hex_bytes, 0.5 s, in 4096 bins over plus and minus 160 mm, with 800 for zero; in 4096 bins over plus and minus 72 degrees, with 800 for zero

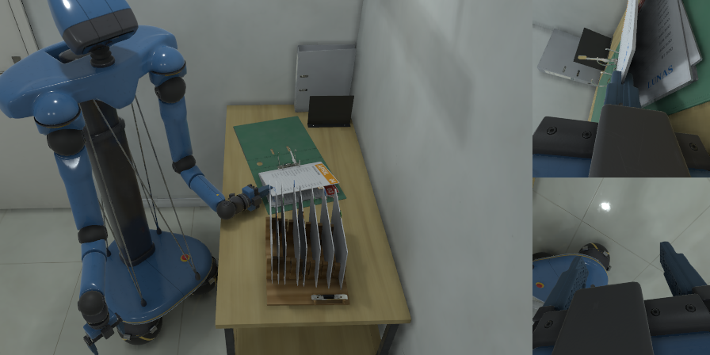R -522 1442 770, 0 100 0, -67 0 -74, 94. L 21 1325 1390, 76 9 65, 7 97 -22, 2. Base. Camera 2155, 1 67 74, 100 -1 0

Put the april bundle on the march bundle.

8008008008008008000007FB7FD7F87F47FD801D91800800800
